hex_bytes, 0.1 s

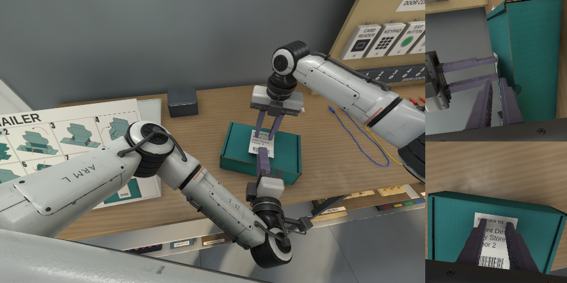R 172 464 394, 0 100 0, 96 0 -26, 34. L 147 453 305, 14 20 97, -5 98 -20, 14. Base. Head 10 52. Camera 554, 0 79 62, 100 0 0

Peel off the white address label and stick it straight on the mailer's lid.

800800800800800800BC7806809768800800800E39800800800800800
